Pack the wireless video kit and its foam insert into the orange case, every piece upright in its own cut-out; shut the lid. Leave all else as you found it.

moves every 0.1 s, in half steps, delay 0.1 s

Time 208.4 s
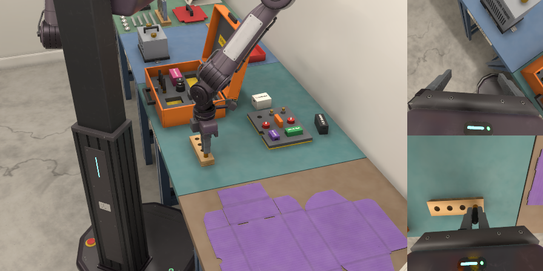C534 R496743587500600500532500405012e548616591 L383716740514594531591500459110e377665641

R489424518
R482422541
R475430562
R468446581
R463464592
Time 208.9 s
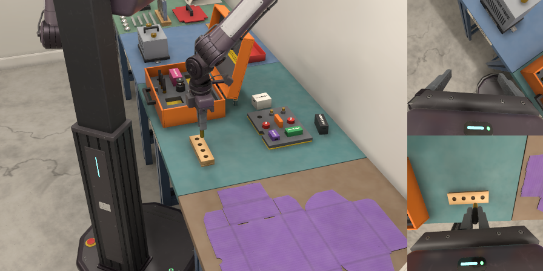C534 R493724595500600500532500405012e550602588 L383716740514594531591500459110e377665641

R461480595
R461490595
R465496586
R470498573e504556542
R472500565
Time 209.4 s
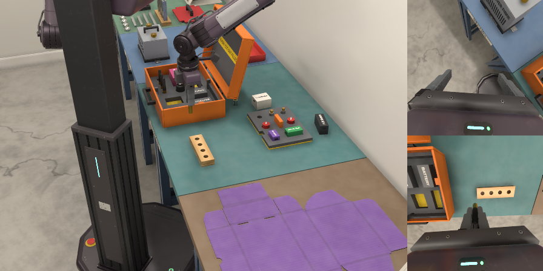C534 R483719620500600500532500405012e551611593 L383716740514594531591500459110e377665641

R474500564
R475500562
R474500564
R470500575
R464500588e449584611
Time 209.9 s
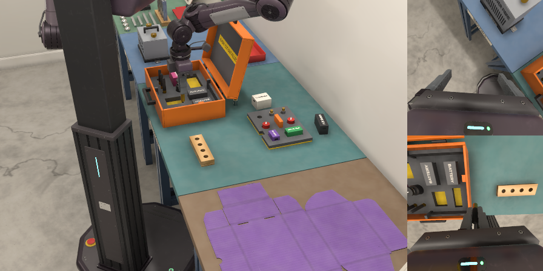C534 R476719640500600501532501405012e547632609 L383716741514594531591500459110e378665642

R461500595e456550640
R462500596e466514650
R462500596e470488643
R462498596e467472630
R461498593e463462619
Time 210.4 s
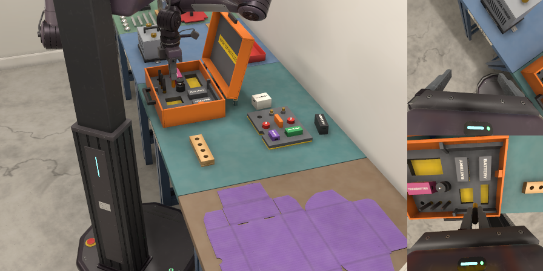C534 R465719669500600500532500405012e534640651 L383716741514594531591500459110e377665641

R461498593e460454608
R462498596e454446598
R462498598e449442591
R462500598e443444581
R465504594e440466560
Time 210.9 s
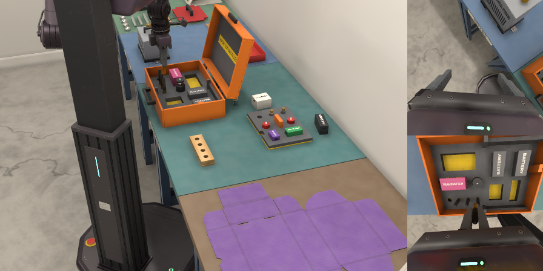C534 R456719693500600500532500405012e523629673 L382716741514594531591500459110e377665641

R466516589
R472534573
R484552539
R498562510
R503550497
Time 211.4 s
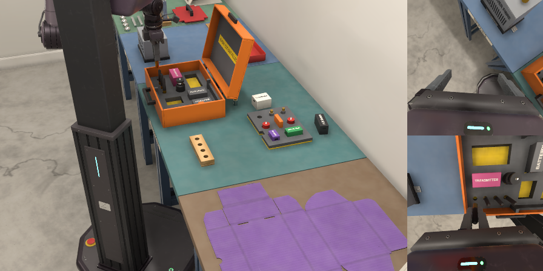C534 R448728715500600499532499405012e507629683 L382716741514594531591500459110e378665641

R503532497
R501516496e494514492
hold
hold
hold
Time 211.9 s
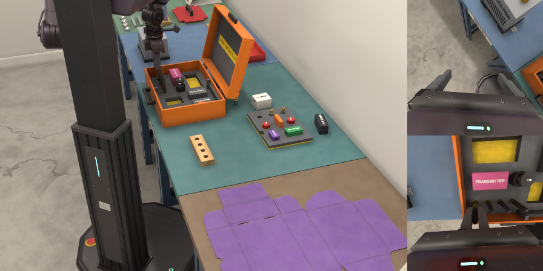C534 R448735715500600500532500405012e505632682 L382716741514594531591500459110e377665641

hold
hold
R503498497
R505498495
hold
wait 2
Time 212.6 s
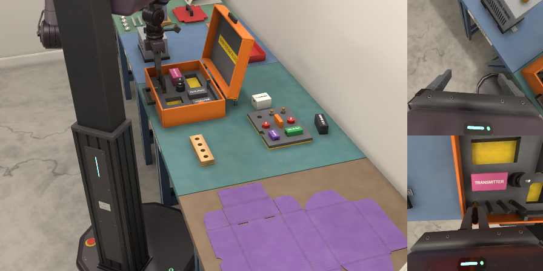C534 R449735715500600500532500405012e506632681 L382716741514594531591500459110e377665641

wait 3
R500506498
R500514498
R501520496
R501522496
R500522498
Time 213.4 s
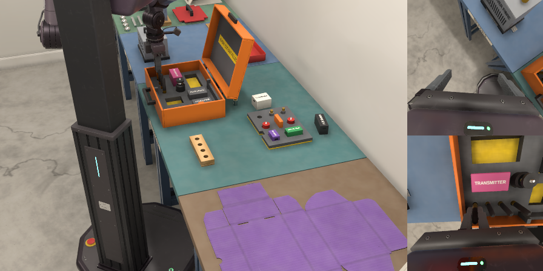C534 R449738714500600500532500405012e505633681 L382716741514594531591500459110e377665641

R500520498
R502516499
R500512498
R501506496
hold
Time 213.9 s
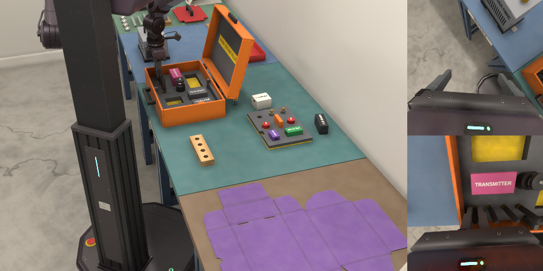C534 R449743715500600500532500405012e503635680 L382716741514594531591500459110e377665641

hold
R501502496500500500510
R501502496500500500509
hold
hold
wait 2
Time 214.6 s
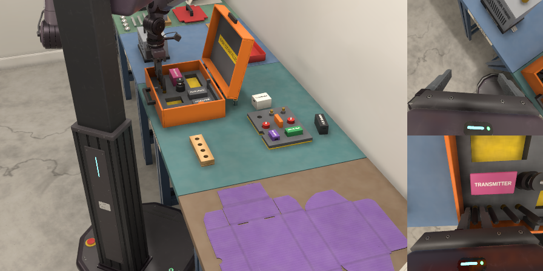C534 R449743715500600500532500405021e503636680 L382716741514594531591500459110e377665641

hold
hold
hold
hold
R502478499500500500540
R500456498500500500540
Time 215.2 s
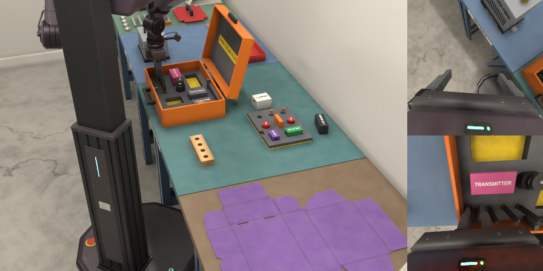C534 R449743714500600500532500405021e503636680 L382716741514594531591500459110e377665641

R500434498500500500540
R504422493500502500540
R516438477500514500540
R527464455500526500538
R537486441500534500500
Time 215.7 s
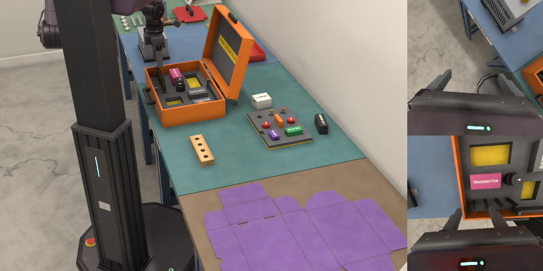C534 R450727713500600500528500404071e510630681 L382716741514594531591500459110e377665641

R538500437500538500500e550508465
R540506436500538500500e548508462
R538506435500536500500
R538506435500536500500
R540506436498538500500
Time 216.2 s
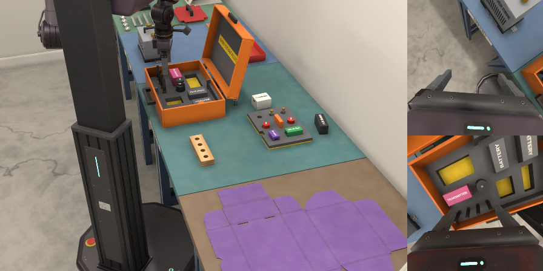C534 R461727695500600501490501400095e527633667 L383716741514594531591500459110e378665641

R540506436498538500500
R538506437500536500500
R538506437500536500500
R540506436500538500500
R540504436500536500500
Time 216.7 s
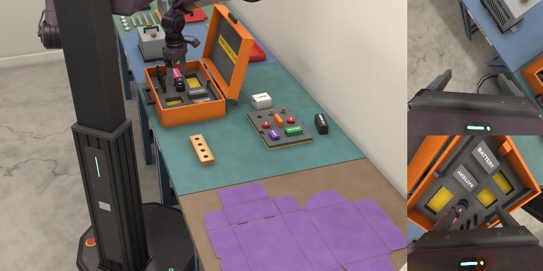C534 R471728679500600500459500409095e537634655 L383716740514594531591500459110e378665641

R538504437500536500500e538486437
R540506438500538500500e538480435
R542506438500538500500
R545506441500536500500
R547504443500536500500
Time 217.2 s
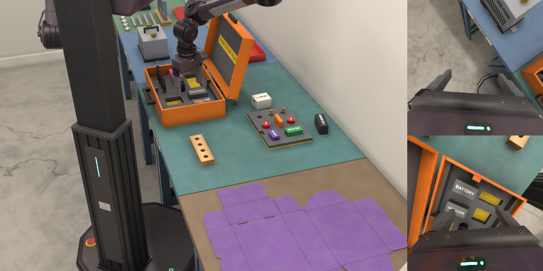C534 R482730662500600500429500429095e547630636 L383716740514594531591500459110e377665641

R550504448500536500500
R553504451500536500500
R556504454500536500500
R560502457500538500500
R560502463502538500500
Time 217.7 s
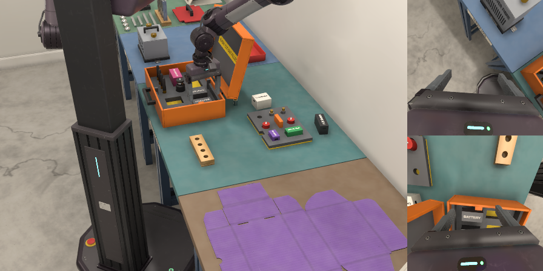C534 R497731648500600500409500458095e553620615 L383716740514594531591500459110e378665641

R563502468502536500500
R567502471500536500500
R568500475500538500500
R568500481500538500500
R567500485500536500500
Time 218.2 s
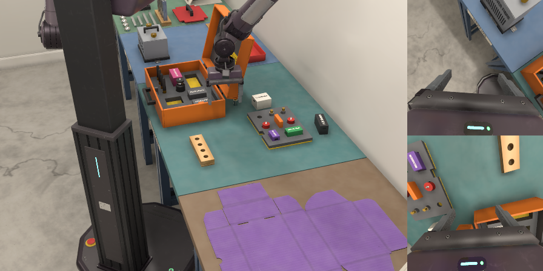C534 R515732640500600500400500493095e554608600 L383716740514594531591500459110e377665641

R569500488500536500500
R570498490500538500500
R572498493500538500500
R572498493500536498500
R570498492500536498500
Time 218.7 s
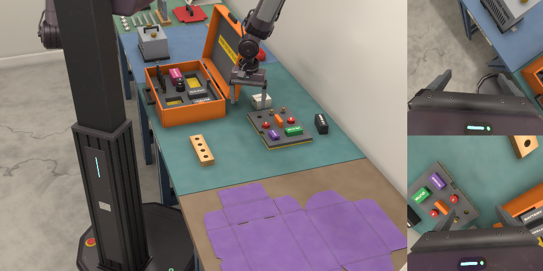C534 R535732637499600500404499528095e553602595 L383716740514594531591500459110e377665641

R570498492500536500500
R569498494500536500500
R570498492500538500500
R570498492500538500500
R572498493500536500500
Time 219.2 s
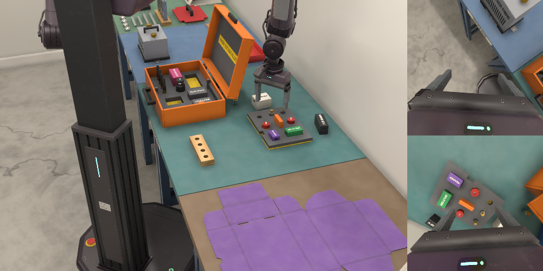C534 R555732635500600500420500560095e552600593 L383716740514594531591500459110e377665641

R570498492500536500500
R569498494500538498500
R569498494500536498500
R570498492500536500500
R572498493500538500500
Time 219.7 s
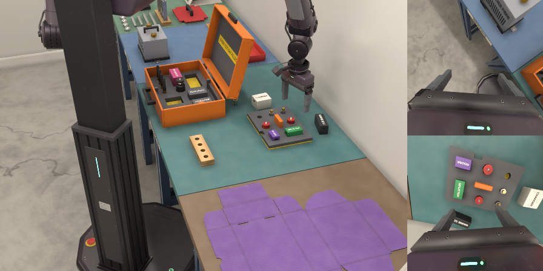C534 R577732633500600500448499586095e553602596 L383716740514594531591500459110e378665642

R569502494500538500500
R565508493498536500500e508520537
R559516494499536498500e505526538
R544524498500536498500e502532535
R520536493500532500500
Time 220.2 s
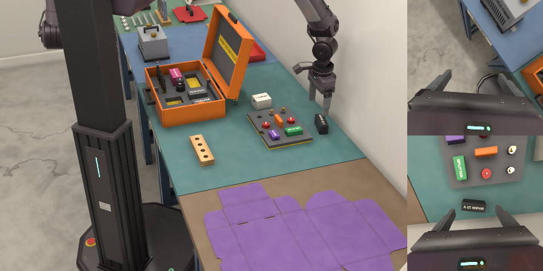C534 R596735632500600500482500598095e555609604 L383716740514594531591500459110e377665641

R509534496500518498500
R500528498500506498500
R499516498
hold
hold
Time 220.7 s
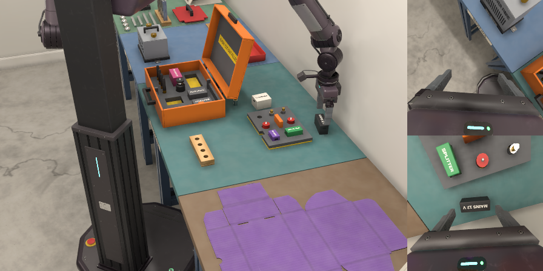C534 R598743631500600500494500600095e554614609 L383716740514594531591500459110e377665641

hold
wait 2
R495496503
R493496502
hold
hold
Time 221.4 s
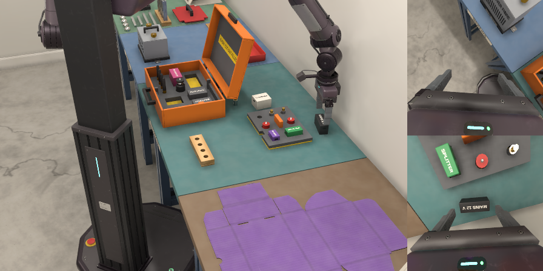C534 R597742632500600500494500600095e554614608 L383716740514594531591500459110e377665641

hold
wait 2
R495504497
R493512496
R494522499
R498528501500500500500
